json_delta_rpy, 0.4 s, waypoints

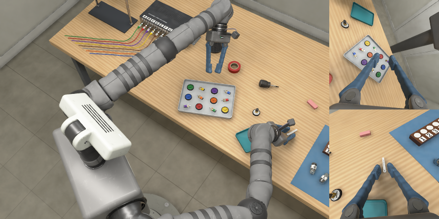R 782 -79 19, 72 1 -69, 2 -100 0, 21. L 604 270 188, -45 -56 -69, -88 14 46, 30. Camera 92 -465 1393, 17 47 -86, 89 -45 -7

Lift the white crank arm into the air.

{"right": {"position": {"x": 0.0, "y": -0.2, "z": -1.2}, "rotation": {"roll": -0.1, "pitch": 0.3, "yaw": 0.0}, "grip": 0.09}}
